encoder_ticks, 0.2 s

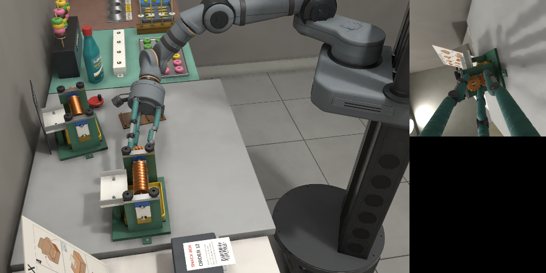R joints 26 -53 84 50 61 76 85, 567 418 94, -21 90 -38, 62 -19 -77, 41. Torso joints 711. Base. Camera 139 1141 821, 24 -73 -64, -95 -31 0
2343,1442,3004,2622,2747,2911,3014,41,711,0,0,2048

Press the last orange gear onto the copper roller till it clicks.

2337,1437,3004,2624,2760,2900,3016,35,711,0,0,2048
